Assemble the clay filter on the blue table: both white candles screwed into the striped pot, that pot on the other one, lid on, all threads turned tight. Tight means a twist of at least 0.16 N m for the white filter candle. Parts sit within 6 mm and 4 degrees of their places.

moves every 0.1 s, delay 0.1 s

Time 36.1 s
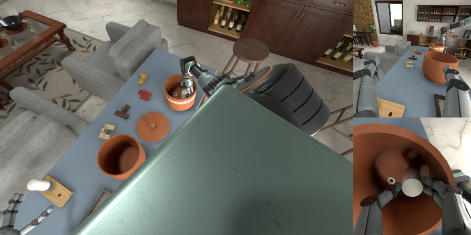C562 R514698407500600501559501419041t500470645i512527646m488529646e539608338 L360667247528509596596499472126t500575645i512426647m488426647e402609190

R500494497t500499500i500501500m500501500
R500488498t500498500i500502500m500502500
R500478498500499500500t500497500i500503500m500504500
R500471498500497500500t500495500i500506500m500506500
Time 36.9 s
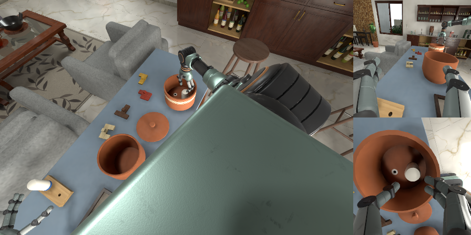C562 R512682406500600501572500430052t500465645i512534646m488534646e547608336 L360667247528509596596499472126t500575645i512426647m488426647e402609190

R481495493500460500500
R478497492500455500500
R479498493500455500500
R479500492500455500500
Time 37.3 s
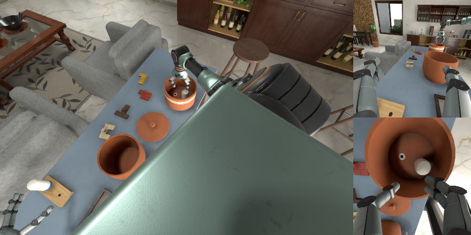C562 R503680403500600500599500485052t500465645i512534646m488534646e544610335 L360667247528509596596498472126t500575645i512426647m488426647e402609190

R478500492500453501500
R478499493500453501500
R479499493500455500500
R478499492500454500500
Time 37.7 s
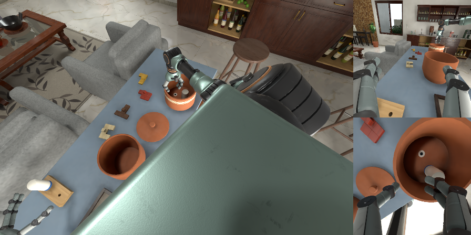C562 R493681400500600500585500553052t500465645i512534646m488534646e537611334 L360667247528509596596499472126t500575645i512426647m488426647e402609190

R479499492500454500500
R479499492500454500500
R479499493500454500500
R481500493500455500500
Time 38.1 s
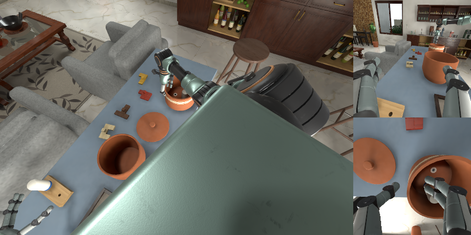C562 R483681397500600500531500595052t500465645i512534646m488534646e529612332 L360667247528509596596498472126t500575645i512426647m488426647e402609190

R483500494500459500500
R486501495500465500500
R492502496500475500500
R496502498500484501500
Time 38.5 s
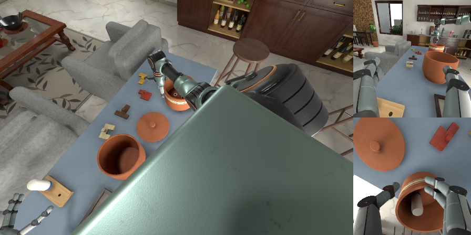C562 R476681395500600500474500597052t500465645i512534646m488534646e523612331 L360667247528509596596498472126t500575645i512426647m488426647e403609190

R500501499500492501500
R501500499
hold
hold
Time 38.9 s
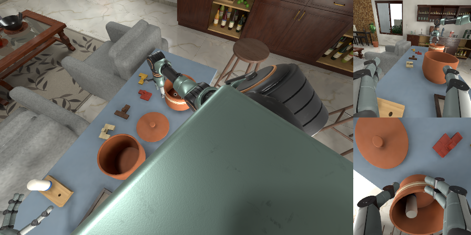C562 R475682395500600500464500593052t500465645i512534646m488534646e522612331 L360667247528509596596499472126t500575645i512426647m488426647e402609190

hold
B501501505
B502503514
B504506523
B505508533
B506511542
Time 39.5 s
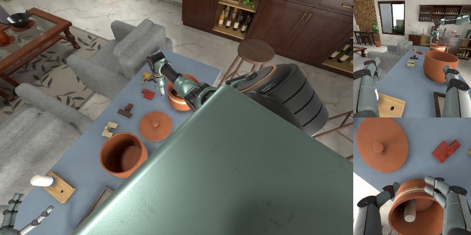C562 R475682394499600500464500593052t500465645i512534646m488534646e521612330 L359667247528509596596499472126t500575645i512426647m488426647e401609190

B507513550
B509514558
B509515564
B510517569
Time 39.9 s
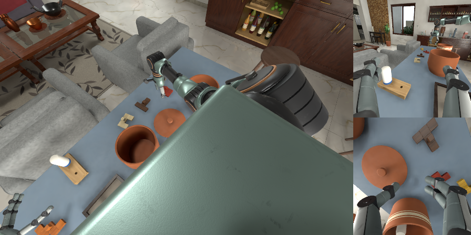C562 R475682395500600500464500593052t500465645i512534646m488534646e522612331 L360667247528509596596499472126t500575645i512426647m488426647e402609190

B510519573
B511519575
B511520579
B511520581
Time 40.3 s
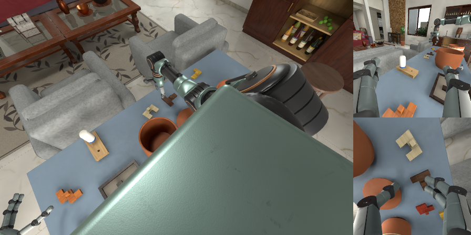C562 R476682395500600500464500593052t500465645i512534646m488534646e522612330 L360667247528509596596498472126t500575645i512426647m488426647e403609190

B511519577
B511519575
B510519575
B509517570
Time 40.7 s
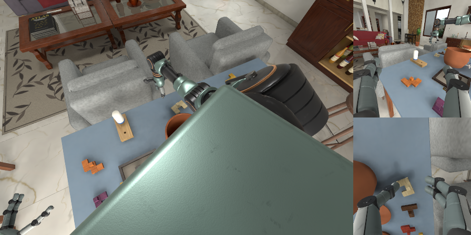C562 R476682395500600500464500593052t500465645i512534646m488534646e522612331 L360668247528509596596498472126t500575645i512426647m488426647e403609190

B509516567
B509514558
B508513553
B506510543
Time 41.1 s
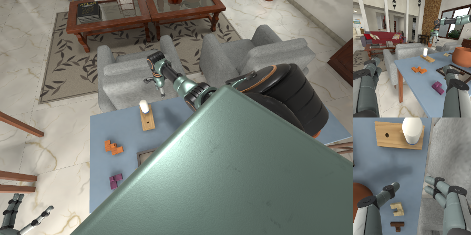C562 R476682395500600500464500593052t500465645i512534646m488534646e522612331 L360668247528509596596498472126t500575645i512426647m488426647e403609190

B505508535
B504507526
B503504517
hold
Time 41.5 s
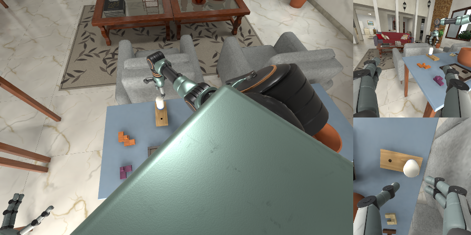C562 R476682395500600500464500593052t500465645i512534646m488534646e522612331 L360668247528509596596498472126t500575645i512426647m488426647e403609190

hold
hold
hold
hold
